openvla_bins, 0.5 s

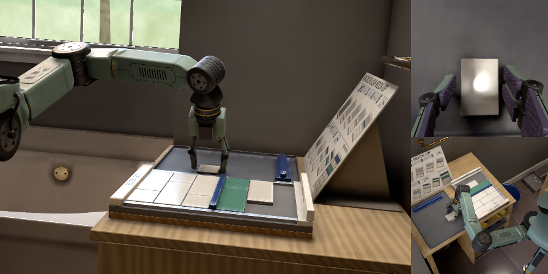R 9 63 1418, 3 83 56, 99 5 -12, 61. Base. Camera 360, 7 -98 -19

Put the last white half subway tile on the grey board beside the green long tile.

128 128 128 128 126 128 92 128 128 128
